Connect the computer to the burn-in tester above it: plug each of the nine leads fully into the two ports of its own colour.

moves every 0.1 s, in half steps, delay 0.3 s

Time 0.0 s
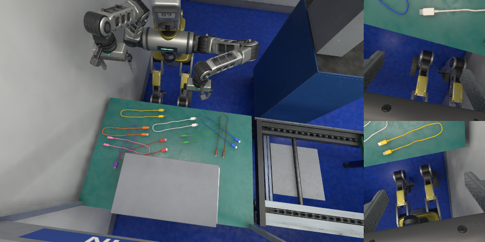C570 R439653365500600500400500508110e456633426 L527700361500600500400500508110e586657400

hold
R500498500 L500498500
R500490500e500490500 L500490500e500490500
R500478500e500478500 L500478500e500478500
R500468500e502466501 L500468500e500468500
R500462500e500460500 L500462500e500460500
R500454500e498458499 L500454500e498456501
R500448500e489456499 L500448500e498456501
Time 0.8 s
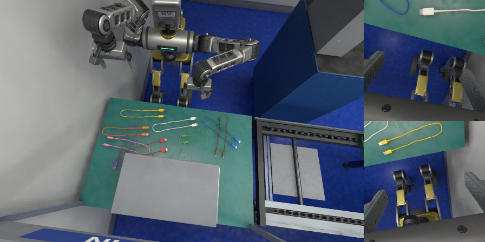C570 R439650365500600500400500508110e456628426 L527696361500600500400500508110e586653400

R500452500e494458500 L500452500e498458501
R500458500e500458500 L500458500e500460500
R500460500e502458499 L500460500e500458500
R500458500e500458500 L500460500e500458500
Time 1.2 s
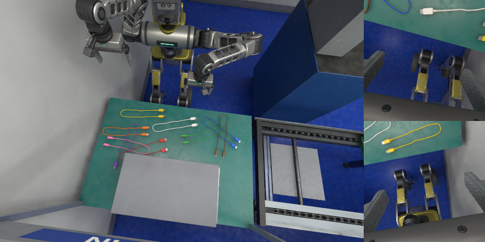C570 R439639365500600500400500508110e455619425 L527686361500600500400500508110e586643400

R500458500e498458501 L500458500e500458500
R500460500e500460500 L500460500e500460500
R500458500e498458501 L500458500e500460500
R500460500e502460499 L500460500e500458500
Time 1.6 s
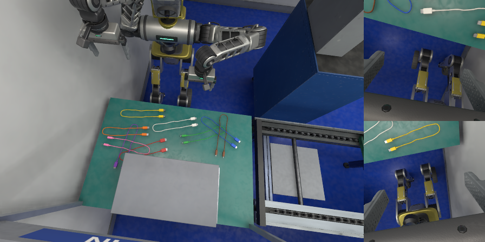C570 R439630365500600500400500508110e455610425 L527677361500600500400500508110e586634400

R500460500e500458500 L500460500e500458500
R500458500e498458501 L500458500e500458500
R500456500e498458501 L500456500e500458500
R500458500e500458500 L500458500e500458500
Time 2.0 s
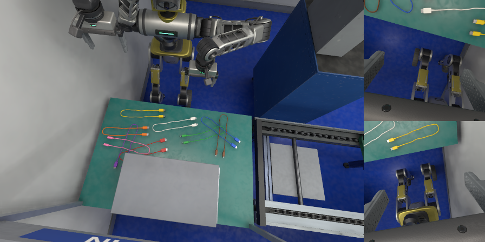C570 R439622365500600500400500508110e455603425 L527669361500600500400500508110e586628400

R500460500e504460499 L500460500e500460500
R500460500e504460499 L500460500e500458500
R500460500e504460499 L500460500e500458500
R500458500e500458500 L500458500e500458500
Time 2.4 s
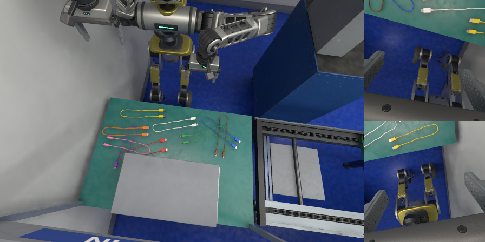C570 R439612365500600500400500508110e455592425 L527658361500600500400500508110e586616400

R500460500e500458500 L500460500e500458500
R500462500e504460501 L500462500e502460499
R500470500e509460504 L500470500e502462499
R500480500e507470502 L500480500e502472499
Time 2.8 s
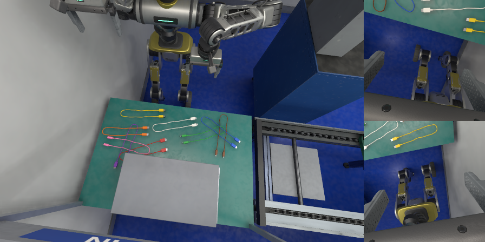C570 R439604365500600500400500508110e455585425 L527651361500600500400500508110e586609400

R500490500e502486501 L500490500
hold
hold
R500498500
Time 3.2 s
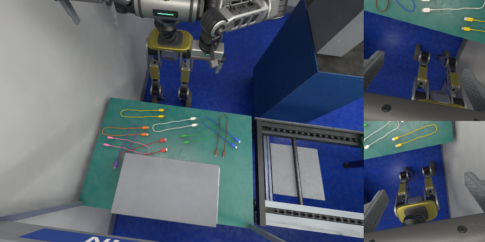C570 R439598365500600500400500508110e457577426 L527644361500600500400500508110e586601400

L500500500
L498504499501504502500
L494508500501508504500e506516492
L491512498500510506500e507524488
L491516496500512508500e509530487
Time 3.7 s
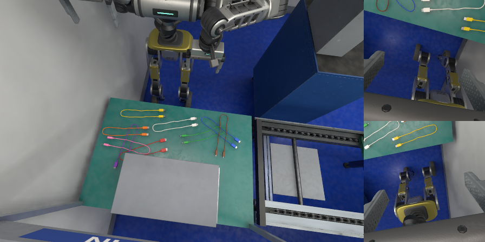C570 R439597365500600500400500508110e456577426 L527644361500600500400500509110e586601400

L489520497498516509500e511536485
L487522497499518511500e512542484
L489524497497518513500e515546486
L490526494498518515500e517552487
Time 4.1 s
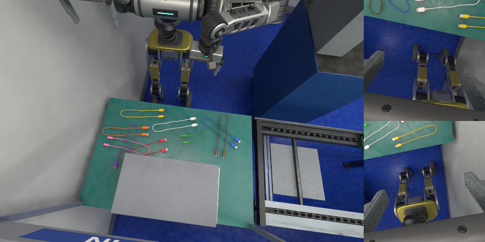C570 R439597365500600500400500508110e456577426 L525647360495600500402495517110e588608397

L492526494496518516500e518558489
L496526493494516516500e519564493
L500526492490516519500e521562501
L503524489490514519500e525562508
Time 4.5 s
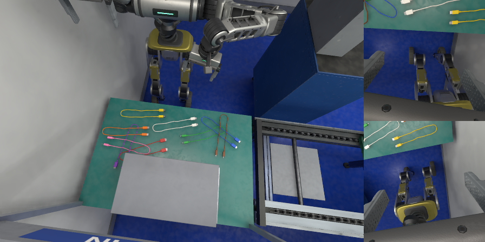C570 R439597365500600500400500508110e456576426 L522652359485599500406486531110e591619394

L510524489488512516500e523566510
L517524487487510514500e525566516
Re498498501 L523522486485506512500e524560523
L531522484484504510500e524556529
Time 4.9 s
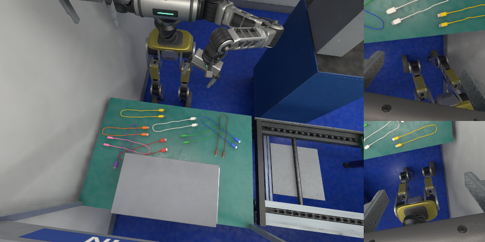C570 R439597365500600500400500508110e456577426 L523658357472596495413476542110e596633395

L535520485484502508500e523552531
L540520486483500505500e521546534
L544518487482500503500e520538536
L547516490483500498500e520532538
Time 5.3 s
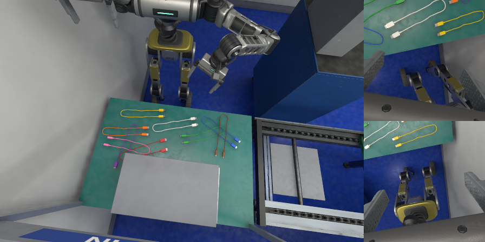C570 R439597365500600500400500508110e456576426 L528663354463592486417474549110e601645401

L549514491484498496500e518526537
L547514492484496494500e518520539
L546510492483496492500e515516535
L542508495485498491500e512512530
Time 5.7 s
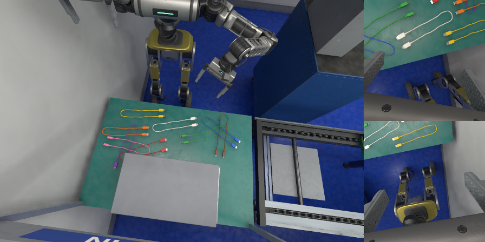C570 R439597365500600500400500508110e456576426 L538667351462589474417480552110e606653409

L538506496489498490500e511510526
L534504497492498492500e510504524
L529502499492500492500e510500522
L525502500492500494500e507498519
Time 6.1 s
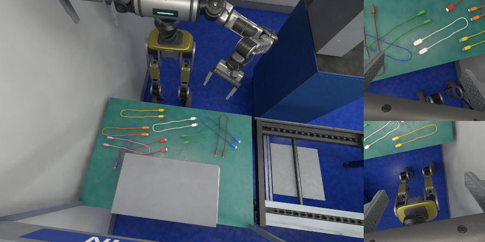C570 R439597365500600500400500508110e456577426 L548669350468587463415491552110e609656416

L518500499495500495500e503504512
L510500499497498497500e502502506
hold
L502500499499500498500
